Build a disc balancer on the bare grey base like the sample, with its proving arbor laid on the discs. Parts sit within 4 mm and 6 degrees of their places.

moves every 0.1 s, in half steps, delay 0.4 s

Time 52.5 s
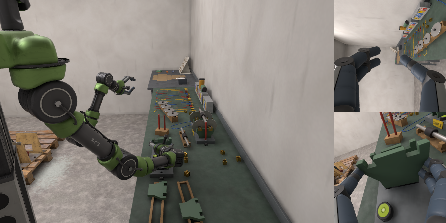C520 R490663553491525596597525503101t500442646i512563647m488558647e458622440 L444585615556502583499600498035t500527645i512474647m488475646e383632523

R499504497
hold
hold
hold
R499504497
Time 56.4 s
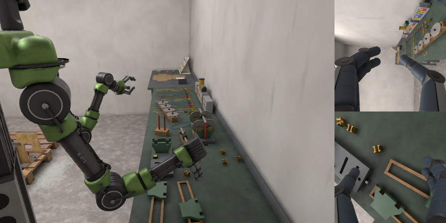C520 R527656479513591539558526423117t500432646i512566646m488567647e452632413 L445585615556502583499600498035t500527645i512474647m488475646e383632523

R492520404471554541500
R490518431479540532500
R491512460487524518500
hold
hold
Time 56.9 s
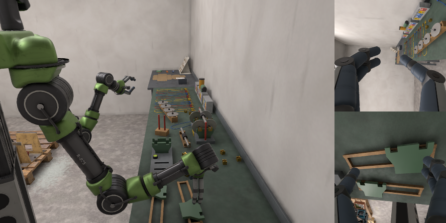C520 R530661449488599510504510401117t500432646i512566646m488567647e456632409 L445585615556502583499600499035t500527645i512474647m488475646e383632523

R498498499
hold
R498500499
R500516500
R500536500
R499556502500498500500
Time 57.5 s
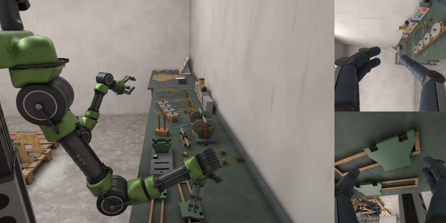C520 R529663442478597505489502401117t500432646i512566646m488567647e457631407 L445585615556502583499600498035t500527645i512474647m488475646e383632523

R499566502
R499564502
R500552500
R500530500
hold
R498504499
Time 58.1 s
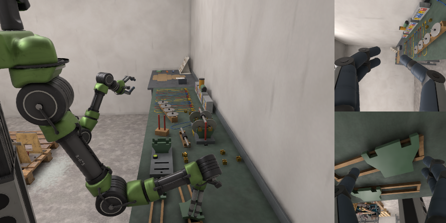C520 R529671443478597505490502401117t500432646i512566646m488567647e456632407 L445585615556502583499600498035t500527645i512474647m488475646e383632523

R499504497t500504500i500495501m500496500
Rt500511500i500487501m500488500
Rt500511500m500488500
Rt500501500i500495501m500499500
Rt500507502i500490503m500496502
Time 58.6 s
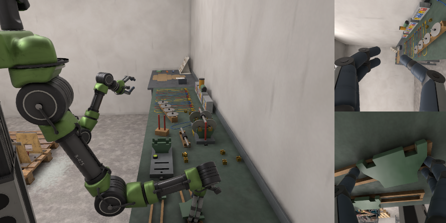C520 R529677443478598504490501401117t500432646i512567646m488567647e455632407 L444585615556502583499600498035t500527645i512474647m488475646e383632523

Rt500518503i500483504m500488503
R498500499t500525501i500477503m500482502
R498486499t500523501i500476503
R498468499t500524500i500474502m500480501
R498442499
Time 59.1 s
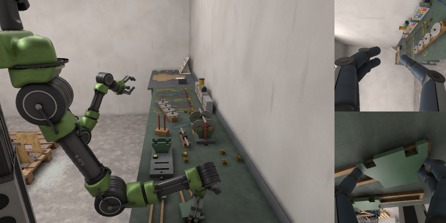C520 R529678443478598503490501401106t500439646i512565646m488559647e455632407 L444585615556502583499600498035t500527645i512474647m488475646e383632523

R498424499
R498424499
R498438499
R498462499
hold
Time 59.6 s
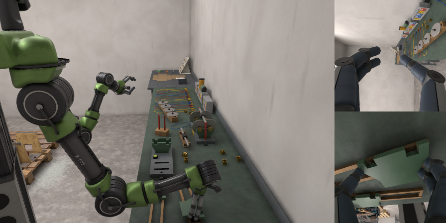C520 R529672443478597504490502401101t500442646i512564646m488558648e456632407 L445585615556502583499600499035t500527645i512474647m488475646e383632523

hold
R498496499
hold
hold
hold
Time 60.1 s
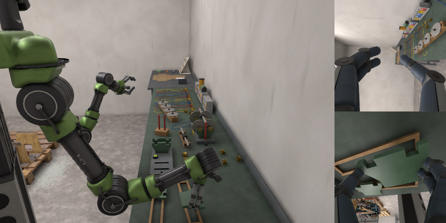C520 R529663443478597505490502401101t500442646i512563646m488558648e457631407 L445585615556502583499600499035t500527645i512474647m488475646e383632523

hold
R497498501
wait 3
R490492513506494494500
R481486531514488488500
R467478555525478478500
R456474574536470470500
R446472594545460464500
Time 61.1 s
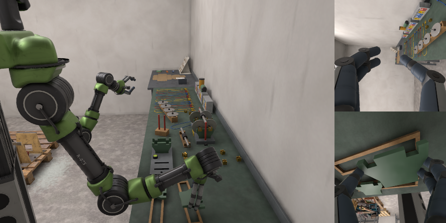C520 R529663443478597505490502401101t500442646i512564646m488558648e457631408 L445585615556502583499600498035t500527645i512474647m488475646e383632523

R442472605551456458500
R438474615555452456500
R437478616556452454500
R437482616556452454500
R438486615556452454500
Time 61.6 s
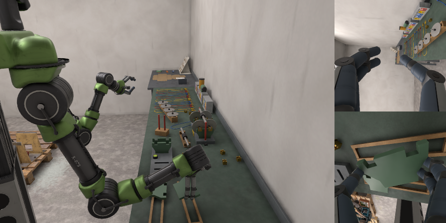C520 R521658460497596527516527405101t500442646i512564646m488558648e446635407 L444585615556502583499600499035t500527645i512474647m488475646e383632523

R438490615557450455500
R440494616557450455500
R439500617557450455500
R441502618557452455500
R441506618557452455500
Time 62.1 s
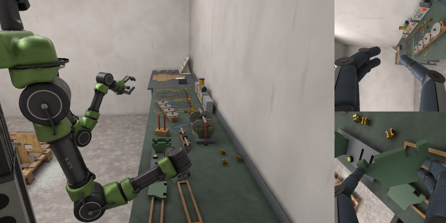C520 R510654484510579560555546430101t500442646i512564646m488558648e436637406 L445585615556502583499600498035t500527645i512474647m488475646e383632523

R443512615556452454500
R449524605551456458500
R456534588542462465500
R471542557528476477500
R485542528514488488500
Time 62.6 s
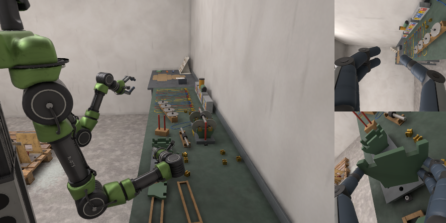C520 R498654510504545589588541475101t500442646i512564646m488558648e436637409 L445585615556502583499600498035t500527645i512474647m488475646e383632523

R493530508
R498514499501498498500
hold
hold
hold
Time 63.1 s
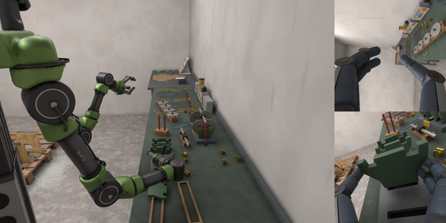C520 R491661525492523597597524502101t500442646i512564646m488558648e445634419 L445585615556502583499600498035t500527645i512474647m488475646e383632523

hold
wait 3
R499498497
hold
hold
R499502497503500499500
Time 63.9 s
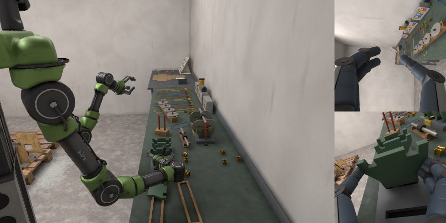C520 R491663525492523597597524503101t500442646i512564646m488558648e446633420 L444585615556502583499600498035t500527645i512474647m488475646e383632523

R500506500504502500500
R500508500
R500508500
R498508499
R498508496
hold
R499502497m500482500
hold
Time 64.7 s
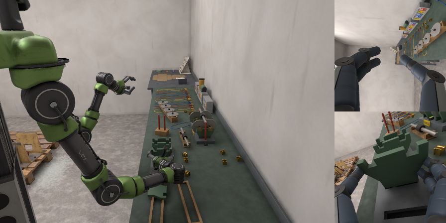C520 R491664525492522597597524502101t500442646i512564646m488558648e446633420 L445585615556502583499600498035t500527645i512474647m488475646e383632523

hold
hold
R498504496
R498512496
R499518497
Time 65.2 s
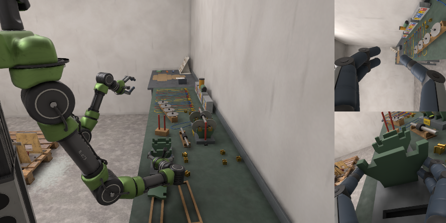C520 R491666525492522597597524502101t500442646i512563646m488557647e447633420 L444585615556502583499600498035t500527645i512474647m488475646e383632523

R499518497t500519501i500482502m500487501
R499512497t500506501i500494501m500496501
Rt500499500i500501500m500501500
Rt500498500i500502500m500502500
Rt500497500i500503500m500503500
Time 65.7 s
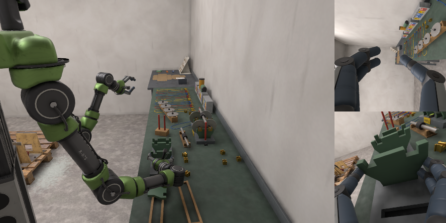C520 R491668525492522597597524502101t500442646i512563646m488557647e448633421 L444585615556502583499600498035t500527645i512474647m488475646e383632523

Rt500496500i500504500m500504500
Rt500494500m500506500
Ri500499501
hold
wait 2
R501494479
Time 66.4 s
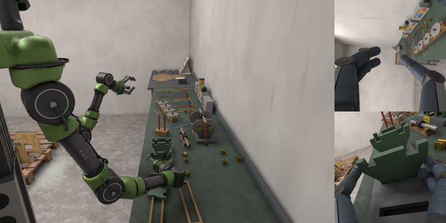C520 R491669525492522597597524502113t500436646i512569646m488563647e448632421 L445585615556502583499600498035t500527645i512474647m488475646e383632523

R503488460499500502500t500499500m500501500
R505472438492508509500
R505454426483518518500
R500436426471530529500
R498424433463538538500
R497424440457546544500
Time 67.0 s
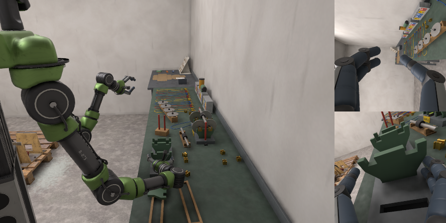C520 R491669523492522597597524502117t500432646i512567647m488566647e447633420 L445585615556502583499600498035t500527645i512474647m488475646e383632523

R498428441455550548500
R499440439451552550500
R499452439450552552500
R500466437449554554500
R500478437448556555500
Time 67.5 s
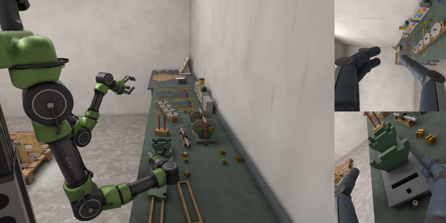C520 R492657509505542591588542476118t500432646i512567647m488567647e431638407 L444585615556502583499600499035t500527645i512474647m488475646e383632523

R501492436445558556500
R501508433443558557500
R502526431441560560500
R504540430441560560500
R504552435444558555500
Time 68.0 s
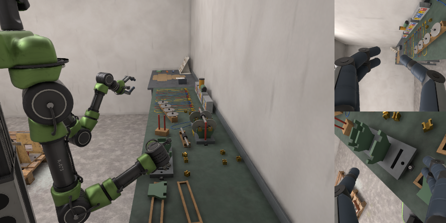C520 R492648495514575565550551430118t500432646i512567647m488567647e423638402 L445585615556502583499600498035t500527645i512474647m488475646e383632523

R504558442450552549500
R502554454461540537500
R502544466472530527500
R501528479484516516500
hold
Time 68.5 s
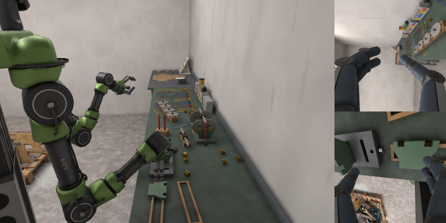C520 R492654480495597525496525403118t500432646i512567647m488567647e428638405 L445585615556502583499600498035t500527645i512474647m488475646e383632523

hold
hold
R498518499
R498536499
R497558501
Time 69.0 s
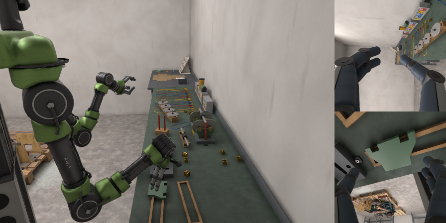C520 R492663473479597508473502404118t500432646i512567647m488567647e431638407 L445585615556502583499600498035t500527645i512474647m488475646e383632523

R498566499
R498564499
R499552497
R498532499
hold
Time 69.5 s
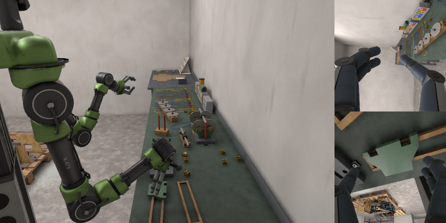C520 R492671474479597508473502404118t500432646i512567647m488567647e429638406 L444585615556502583499600498035t500527645i512474647m488475646e383632523

hold
Rt500503500i500496500m500497500
R499502497501500498500t500511500i500488500m500489500
hold
Rt500510500i500501500m500487501
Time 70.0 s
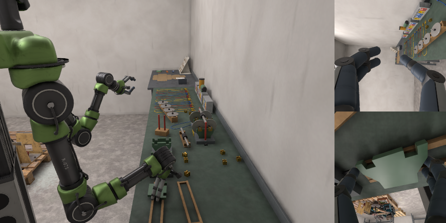C520 R492678474479597508473502404118t500432646i512567647m488567647e428638405 L444585615556502583499600498035t500527645i512474647m488475646e383632523

Rt500507502i500494502m500494503
Rt500516503i500484503m500488504
R498498499t500524502i500474502m500481503
R499484497
R498466496t500525501i500475501m500480502
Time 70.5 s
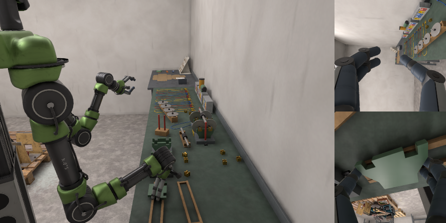C520 R492678473479598507473502404108t500438645i512563646m488563646e428638405 L444585615556502583499600498035t500527645i512474647m488475646e383632523

R499442497t500526500i500473501m500486501
R498426499
R498426499i500472501
R498438499
R499462497
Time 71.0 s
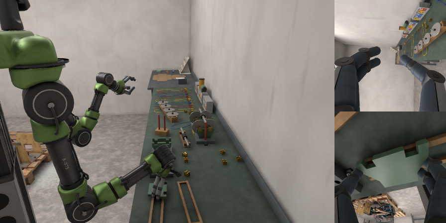C520 R492674473479598508473502404101t500441646i512562647m488557648e429638405 L445585615556502583499600498035t500527645i512474647m488475646e383632523

R499480497
hold
hold
hold
R499492506506494494500
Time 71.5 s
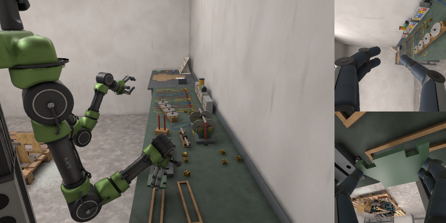C520 R492663473480598508473502404101t500441646i512562647m488558648e431638407 L445585615556502583499600498035t500527645i512474647m488475646e383632523

R497486512513486487500
R496478523523474477500
R493474531533464468500
R492474540543456460500
R492474544547450456500
R494476545549448453500
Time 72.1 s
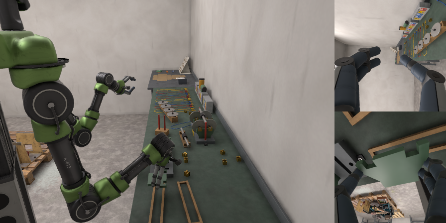C520 R492661476485598513480510402101t500441646i512562647m488558648e430638406 L445585615556502583499600498035t500527645i512474647m488475646e383632523

R495476548552448452500
R495482548552446452500
R495486548553446450500
R497490547551446449500
R497494547551446449500
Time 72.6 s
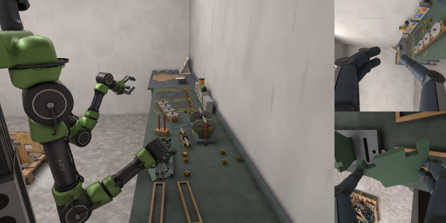C520 R492656485504592539518538409101t500442646i512562647m488558648e424638402 L444585615556502583499600498035t500527645i512474647m488475646e383632523

R498496550550446451500
R498502550552446452500
R500504551552446452500
R499512548552448452500
R500520547547452453500i500470501m500487501
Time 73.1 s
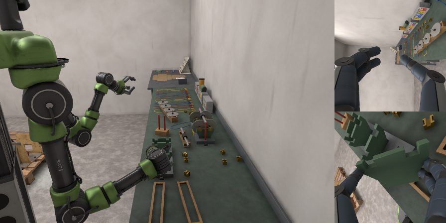C520 R491654496512567573565550443101t500442646i512562647m488558648e422638401 L444585615556502583499600498035t500527645i512474647m488475646e383632523

R500532539541458459500
R498540527528470473500
R497542512515482486500
R498530503506494494500
R498516499
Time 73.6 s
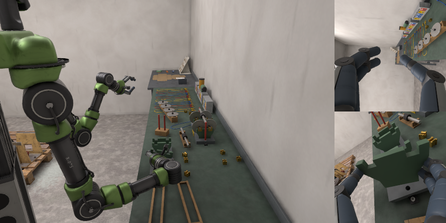C520 R491657508496532595595532494101t500442646i512562647m488558648e437637410 L445585615556502583499600498035t500527645i512474647m488475646e383632523

hold
hold
hold
R498502499502500501500
R498506499
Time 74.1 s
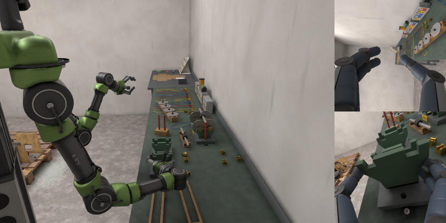C520 R491663510490526596597526503101t500442646i512562647m488558648e441636413 L445585615556502583499600498035t500527645i512474647m488475646e383632523

R497508501504500500500
R498508499
R498508499
R499508497
hold
R499502497
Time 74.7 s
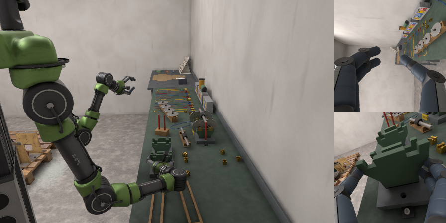C520 R491664511490525596596526503101t500442646i512562647m488558648e442635413 L445585615556502583499600498035t500527645i512474647m488475646e383632523

hold
hold
hold
R498504499
R498512499
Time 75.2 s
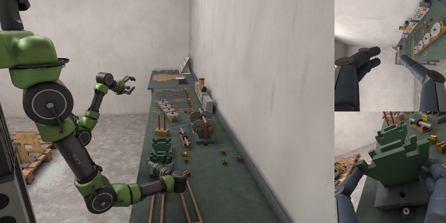C520 R491666511490524597597526503101t500442646i512562647m488558648e442635413 L445585615556502583499600498035t500527645i512474647m488475646e383632523

R498516499
R499518497t500519501i500477501m500491500
Rt500506501i500492501m500497500
Rt500499500i500501500m500501500
Rt500498500i500502500m500502500
Rt500497500i500503500m500503500
R498500499t500496501i500504501m500504501
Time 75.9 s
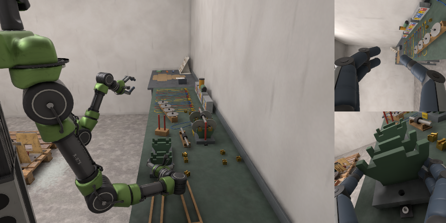C520 R491668511490524597597526503101t500442646i512563647m488558647e443635414 L445585615556502583499600498035t500527645i512474647m488475646e383632523

Rt500493500m500505500
Rt500495500i500500501
Ri500498499
Ri500498499m500502499
hold
hold
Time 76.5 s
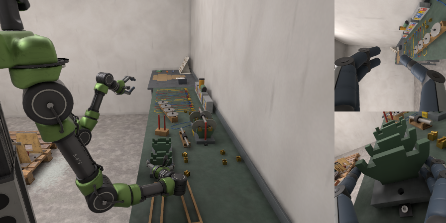C520 R491669511490524597597526503115t500434646i512569647m488564647e443635414 L445585615556502583499600498035t500527645i512474647m488475646e383632523

R501494479 L509508485503506507500i500501499
R504486458499502497500 L519520469508514514500t500497500i500504499m500502500
R518472431497506486500 L536536447513526524500t500501500i500501500m500499500
R530454415495510474500 L548548428519534535500t500496500i500503500m500503500
R549434406491516453500 L562560411524544542500t500501500i500499500m500499500
R564418405489522437500 L570568402527550549500i500499500
R573410406483528427500 L575572398527556551500m500499500
